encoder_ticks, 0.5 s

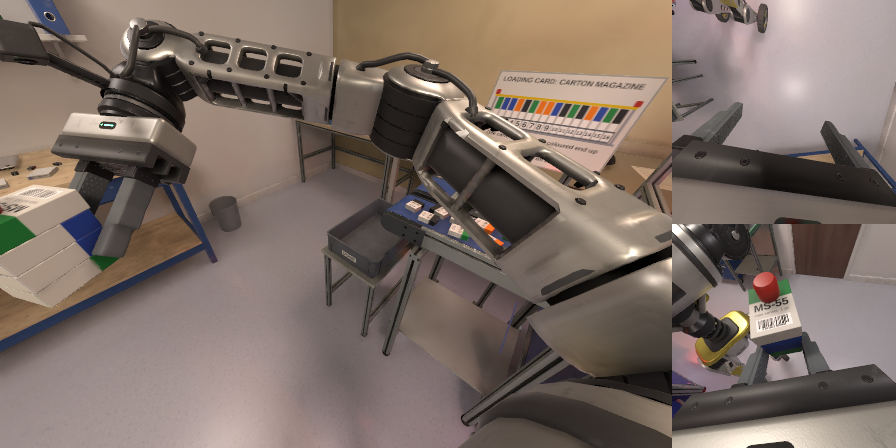R joints 104 6 -88 68 -28 87 -77, 360 108 1231, -62 48 -62, 62 79 0, 43. L joints 15 121 3 96 123 -104 7, 306 460 1267, 0 0 -100, 0 100 0, 110. Torso joints 487. Base. Head -25 38. Camera 118 -35 1373, 72 -33 -61, -42 -91 0
3232,2121,1046,2817,1734,3041,1172,43,2219,3426,2079,3143,3449,865,2128,110,487,0,0,2048,1764,2479

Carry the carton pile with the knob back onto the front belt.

3232,2124,1047,2820,1735,3041,1171,33,2221,3426,2079,3145,3449,866,2130,110,487,144,-23,1843,1763,2479
